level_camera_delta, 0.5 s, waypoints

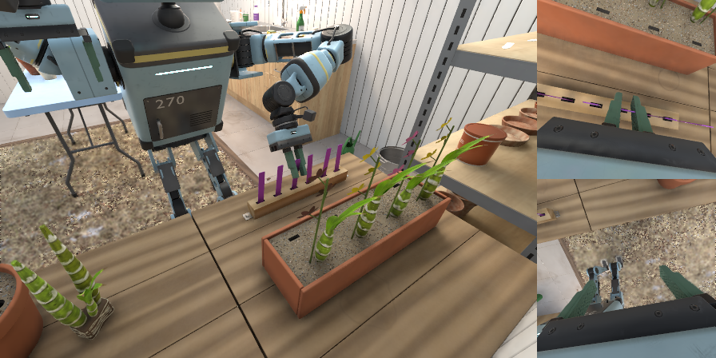R -404 146 519, 0 100 0, -84 0 -54, 110. L 84 404 564, 27 80 -53, -85 -6 -53, 17. Base. Camera 501, 0 60 80, 100 0 0

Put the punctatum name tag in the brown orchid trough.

L517437493500500499497
